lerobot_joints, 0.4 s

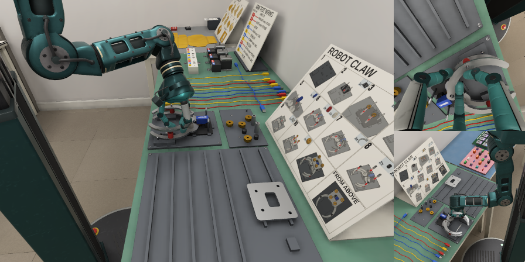R joints -6 -16 109 -42 -96 -89, 280 -59 52, -2 -4 -100, -2 100 -4, 22, tips 0 -23 152, 15 9 150, -15 9 150. Torso joints 811. Base. Camera 17 -581 446, 43 69 -58, 84 -54 -2
{"j1.pos": -5.9, "j2.pos": -15.7, "j3.pos": 108.7, "j4.pos": -42.4, "j5.pos": -96.3, "j6.pos": -89.3, "grip.pos": 15, "thumb_x.pos": 0.0, "thumb_y.pos": -23.1, "thumb_z.pos": 152.5, "index_x.pos": 15.0, "index_y.pos": 8.7, "index_z.pos": 150.0, "middle_x.pos": -15.3, "middle_y.pos": 8.8, "middle_z.pos": 150.1, "t1.pos": 811.1, "forward.pos": 0.0, "left.pos": 0.0, "turn_left.pos": 0.0}

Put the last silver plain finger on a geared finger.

{"j1.pos": -5.9, "j2.pos": -15.7, "j3.pos": 107.3, "j4.pos": -42.3, "j5.pos": -95.3, "j6.pos": -88.4, "grip.pos": 5, "thumb_x.pos": 0.0, "thumb_y.pos": -16.2, "thumb_z.pos": 149.7, "index_x.pos": 12.9, "index_y.pos": 7.5, "index_z.pos": 149.1, "middle_x.pos": -12.3, "middle_y.pos": 7.1, "middle_z.pos": 148.7, "t1.pos": 811.1, "forward.pos": 0.0, "left.pos": 0.0, "turn_left.pos": 0.0}
